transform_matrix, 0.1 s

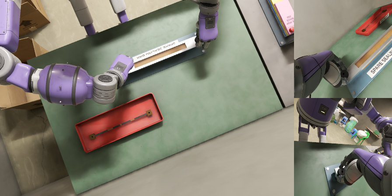R 442 -13 70, 0 -1 -100, -67 74 -1, 20, tips 14 28 124, 24 63 126, 6 63 125, -10 42 57. L 443 306 70, -1 1 -100, -98 21 1, 20, tips 14 -28 124, 24 -64 126, 7 -64 125, -10 -41 57. Base. Camera 649 -2 933, -8 4 -100, 38 92 1
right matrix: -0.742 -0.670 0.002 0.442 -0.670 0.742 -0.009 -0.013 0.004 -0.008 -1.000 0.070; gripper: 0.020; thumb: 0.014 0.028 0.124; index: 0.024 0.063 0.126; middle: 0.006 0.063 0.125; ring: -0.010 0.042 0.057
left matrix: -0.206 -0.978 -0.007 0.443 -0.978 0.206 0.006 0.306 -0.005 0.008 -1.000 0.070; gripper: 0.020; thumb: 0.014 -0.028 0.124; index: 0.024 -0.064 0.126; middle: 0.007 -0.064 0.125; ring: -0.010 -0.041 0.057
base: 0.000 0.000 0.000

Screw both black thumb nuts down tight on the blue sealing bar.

right matrix: -0.942 -0.335 0.003 0.443 -0.335 0.942 -0.002 -0.012 -0.003 -0.003 -1.000 0.070; gripper: 0.005; thumb: 0.017 0.039 0.121; index: 0.023 0.056 0.124; middle: 0.006 0.061 0.124; ring: -0.010 0.042 0.056
left matrix: -0.572 -0.820 0.003 0.443 -0.820 0.572 0.004 0.306 -0.005 0.000 -1.000 0.069; gripper: 0.006; thumb: 0.015 -0.042 0.120; index: 0.023 -0.055 0.123; middle: 0.006 -0.059 0.123
